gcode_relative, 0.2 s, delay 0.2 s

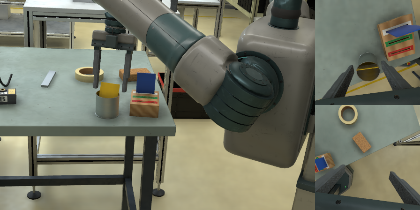R 550 -470 261, 0 0 -100, 0 -100 0, 128. L 561 -118 85, -6 21 -98, -96 -27 0, 80. Camera -125 1067 634, 37 -84 -40, -90 -43 8

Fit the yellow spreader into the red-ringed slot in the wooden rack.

T2 G91 G1 X0.0 Y0.0 Z0.0 A0.0 B0.0 C0.0 S39.7
